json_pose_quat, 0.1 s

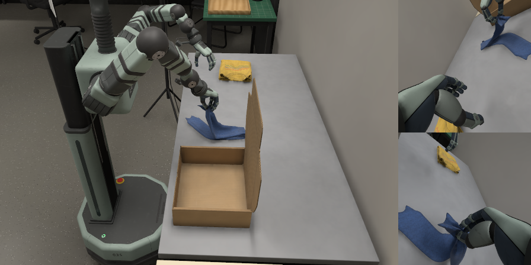R 429 -3 910, -1 1 -100, 79 61 0, 1, tips 14 36 103, 18 50 105, 3 49 105, -11 44 102. L 403 307 936, -1 0 -100, -90 44 1, 60, tips 13 -3 105, 17 -76 105, 4 -76 105, -11 -76 102. Base. Camera 440 -1156 1702, -3 78 -63, 100 4 0
{"right": {"position": [0.429, -0.003, 0.910], "rotation": [0.006, -0.439, -0.898, -0.002], "gripper": 0.001, "thumb": [0.014, 0.036, 0.103], "index": [0.018, 0.050, 0.105], "middle": [0.003, 0.049, 0.105], "ring": [-0.011, 0.044, 0.102]}, "left": {"position": [0.403, 0.307, 0.936], "rotation": [0.005, 0.528, -0.849, -0.001], "gripper": 0.060, "thumb": [0.013, -0.003, 0.105], "index": [0.017, -0.076, 0.105], "middle": [0.004, -0.076, 0.105], "ring": [-0.011, -0.076, 0.102]}, "base": [0.000, 0.000, 0.000]}

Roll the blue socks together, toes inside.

{"right": {"position": [0.422, 0.002, 0.896], "rotation": [0.006, -0.442, -0.897, -0.002], "gripper": 0.000, "thumb": [0.014, 0.047, 0.098], "index": [0.018, 0.041, 0.102], "middle": [0.004, 0.045, 0.103], "ring": [-0.011, 0.045, 0.102]}}
